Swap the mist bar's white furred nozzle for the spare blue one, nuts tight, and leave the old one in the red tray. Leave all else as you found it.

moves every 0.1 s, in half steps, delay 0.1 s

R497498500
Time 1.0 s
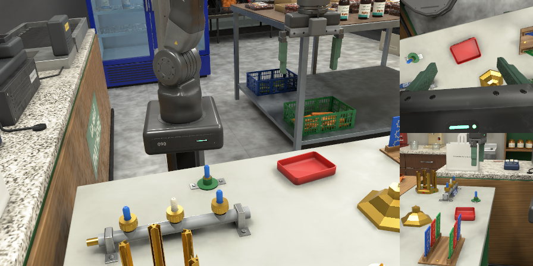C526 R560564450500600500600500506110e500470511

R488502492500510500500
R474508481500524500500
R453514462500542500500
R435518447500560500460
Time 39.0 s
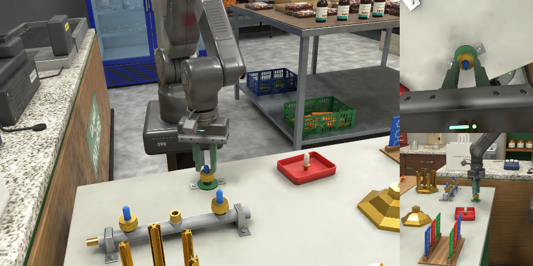C526 R497615428500600500403500522026e495479480

R499498502500500500481
hold
hold
hold
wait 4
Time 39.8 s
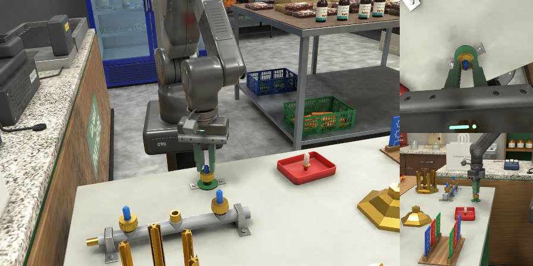C526 R497615428500600500403500522019e495479480

hold
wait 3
R500482503
R499462502500498500500
R497440495
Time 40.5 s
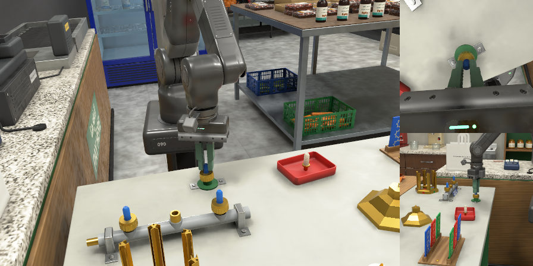C526 R497613428500600500403500522012e495479481

R493428484500498500500
R483430459500498500500
R472442431500498500500
R463466411500498500500
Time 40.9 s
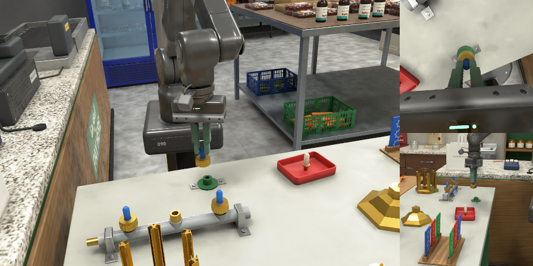C526 R494599422500600500402500521012e491475488

R461486401500496500500
R460498400
R461500401499498502500
R463504408499496502500
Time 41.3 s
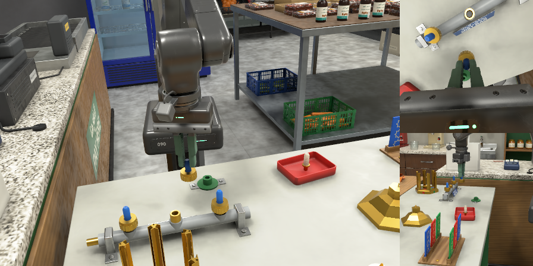C526 R486596401501600501402500519012e489480476

R467510416
R477518441
R486524467
R495516488
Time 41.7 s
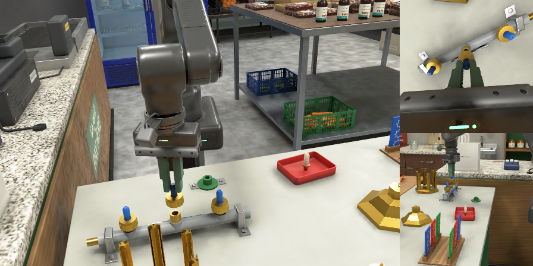C526 R480599385500600501401500517012e487488463

R498504499
hold
hold
hold
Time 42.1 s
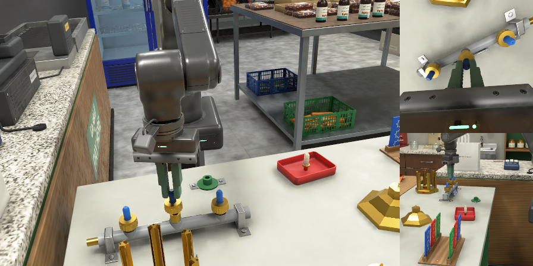C526 R480601384500600500401500517012e487490461

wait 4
R503502503
R503506503
R502508504
R500508503
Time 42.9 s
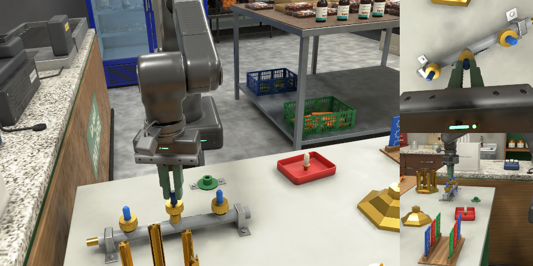C526 R480601384500600500401500517012e487490460

R499508502
R500508500
R500508503
R500508503
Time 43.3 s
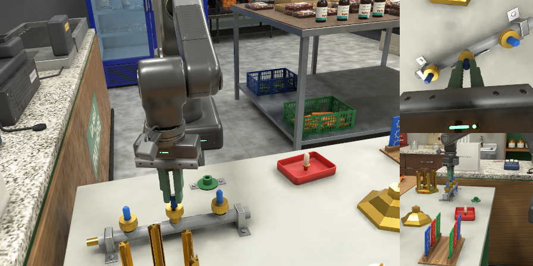C526 R480604384500600500401500517012e487491460

R500510503
R502510501
R500506503
R500502503
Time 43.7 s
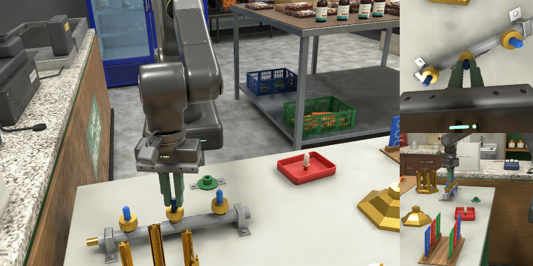C526 R480606385500600500401500517012e487492459

hold
hold
R499498502
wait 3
R502498501500500500532
hold
hold
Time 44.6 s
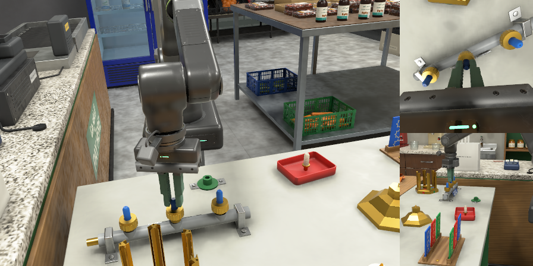C526 R480606385500600500401500517011e487492459

hold
hold
hold
hold
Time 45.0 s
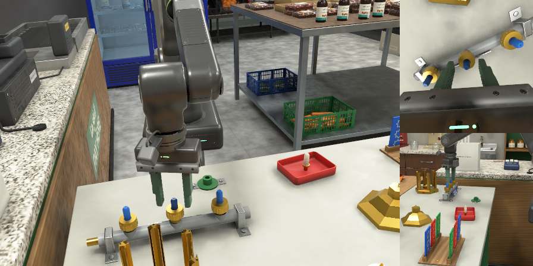C526 R481606384500600500401500517043e487492459

R499508502
R499520502
R499526502
R499524502
R499516504
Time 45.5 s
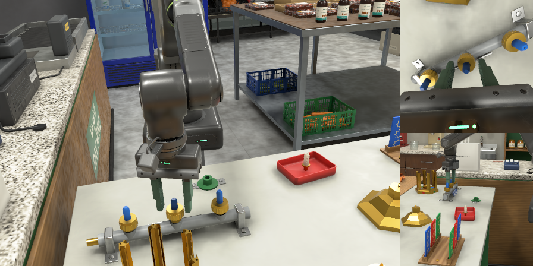C526 R480609384500600500401500517043e487493457

hold
hold
R500498500500498500478
hold
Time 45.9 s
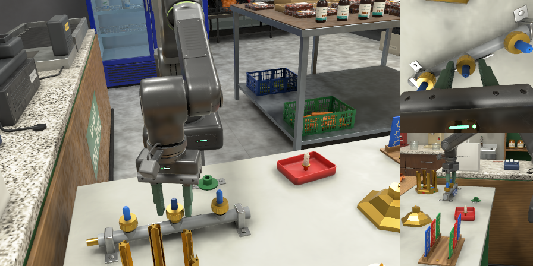C526 R480611385500600500401500517043e488494456

hold
hold
hold
hold
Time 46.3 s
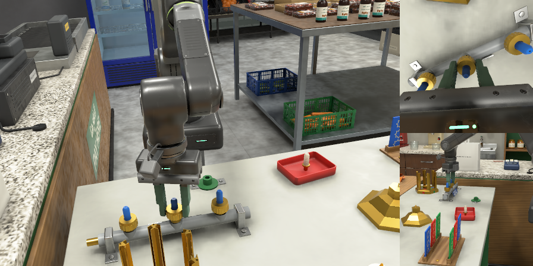C526 R480611384500600500401500516033e488494456

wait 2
R500500503498546499500
R500500503500592500500
R500500503500610500500
R500500503500610500500
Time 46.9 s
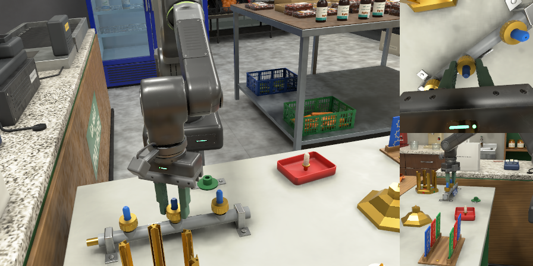C526 R480611384500600500412500547033e488494456

R500500503500610500500
R500500503500612500500
R500500503500612500500
R500500503500610500500
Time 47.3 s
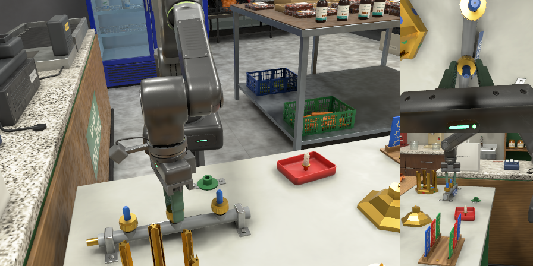C526 R480611384500600500463500593033e488494456

R500500503500610500500
R500500503500612500500
R500500503500612500500
R500500503500612500500
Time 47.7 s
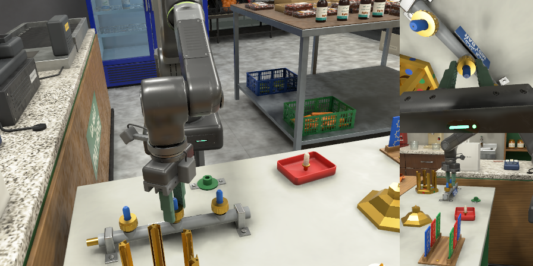C526 R480612384500600500551500586033e488494456

R500500503500612500500
R500500503500610500500
R500500503500610500500
R500500503500612500500
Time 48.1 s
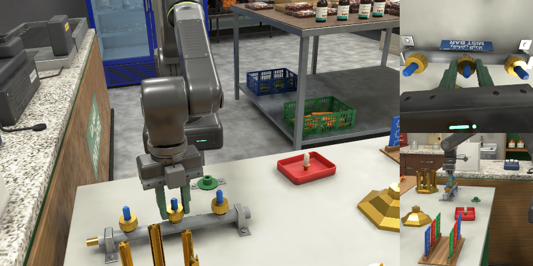C526 R480612384500600500595500531033e488494456

R500500503500612500500
R500500503500612500500
R500500503500612500500
R500500503500610500500
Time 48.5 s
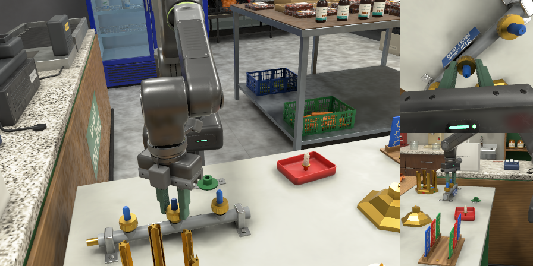C526 R480612384500600500588500452033e488494456

R500500503500610500500
R500500503500612500500
R500500503500612500500
R500500503500612500500
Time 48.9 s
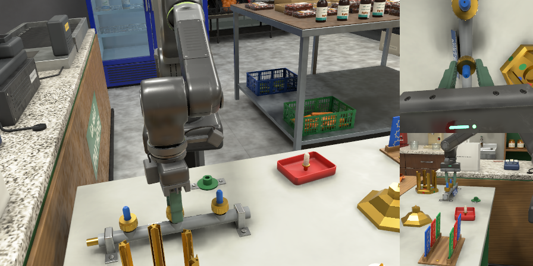C526 R480612384500600500516500401033e488494456

R500500503500612500500
R500500503500610500500
R500500503500610500500
R500500503500604500510
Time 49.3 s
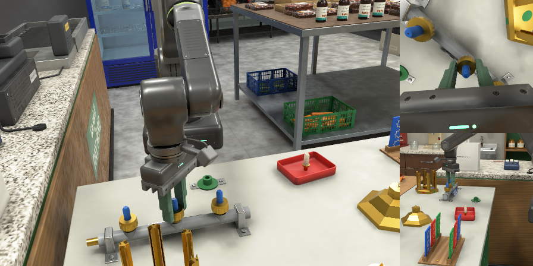C526 R480612384500600500447500415033e488494456

R500500503500564500508
hold
hold
hold
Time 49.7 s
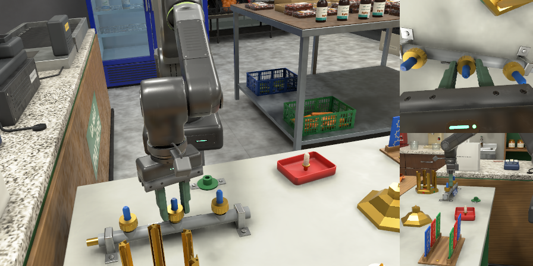C526 R480612385500600500409500458039e488494456

hold
hold
hold
R499498502500454500500
R499498502500406500500
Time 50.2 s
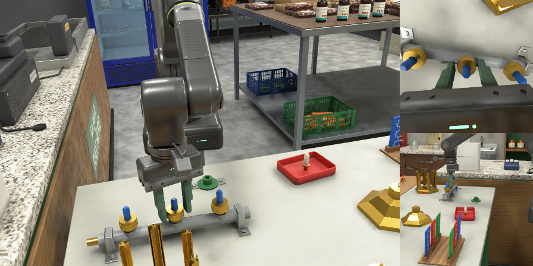C526 R480612385500600500411500455041e488494456

R499500502500388500500
R500500503500386500500
R500498503500386500500
R500498500498386499500
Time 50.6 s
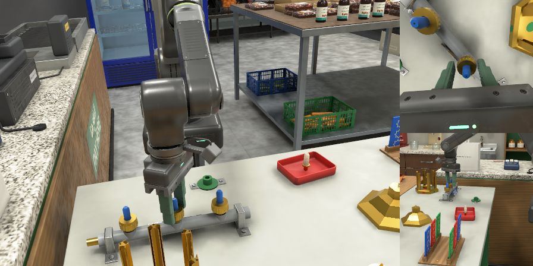C526 R480612385500600501472500404041e488494455

R500498500500386500500
R499498502500386500500
R500498503500386500500
R500498503500386500500
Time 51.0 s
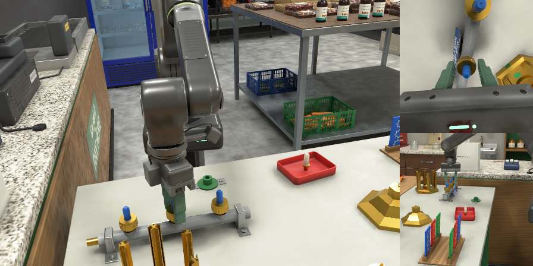C526 R480612385500600500552500415041e488494456

R500498503500386500500
R499498502500386500500
R499498502500386500500
R500500500500386500500
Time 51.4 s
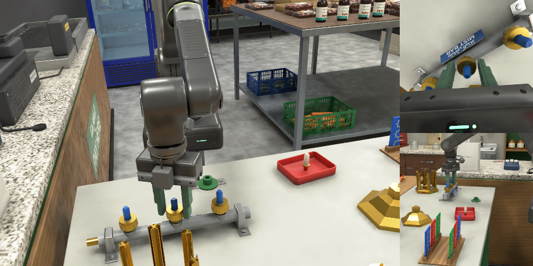C526 R480612385500600500596500471041e488494456

R502500501500386500500
R500498503500388500500
R500498503500388500500
R499498502499386502500
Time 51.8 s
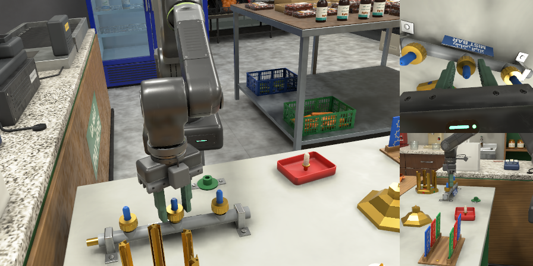C526 R480612385500600500580500560041e488494456

R499498502499386502500
R500498503500386500500
R502498501500386500500
R500498500500394500481
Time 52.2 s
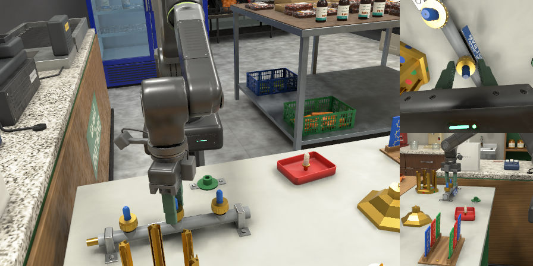C526 R480612385500600500509500600041e488494456

R499498502500434500500
R499500502500486500500
R500500503500544500500
R500498503500586500500
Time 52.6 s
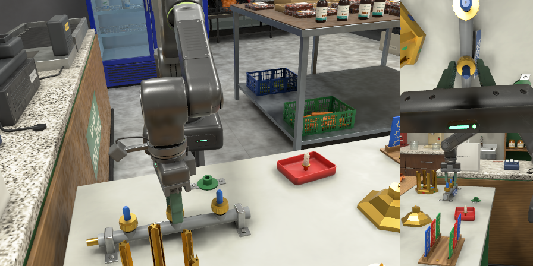C526 R480612385500600500472500596037e488494456

R500498503500606500500
R500498503500612500500
R500498503500614500500
R500498503500614500500
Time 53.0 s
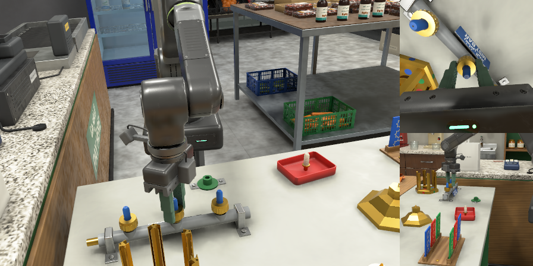C526 R480612384500600500551500586033e488494456

R500498503500614500500
R500498503500614500500
R500498503500614500500
R500498503500614500500
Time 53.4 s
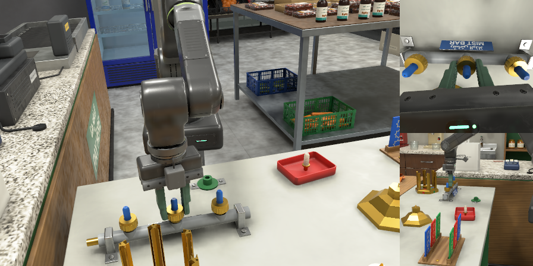C526 R480612385500600500598500521033e488494456

R500498503500614500500
R500498503500614500500
R499498502500614500500
R499498502500614500500
